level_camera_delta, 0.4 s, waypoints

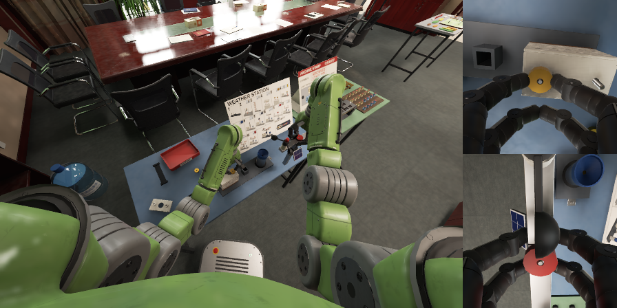R 299 534 441, 0 100 0, -55 0 84, 16, tips 19 -15 145, 18 17 145, -18 17 145, -18 -16 145. L -5 689 382, 0 100 0, -79 0 -61, 19, tips 18 17 147, 18 -18 146, -18 -6 142, -18 6 142. Base. Camera 808, 0 83 56, 100 0 0

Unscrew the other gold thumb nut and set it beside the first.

R500499500500500500485t500538475i500446452m500448455r501551458 L493500485500397500485t500496499i500506498m500503499r500497499 B500500500
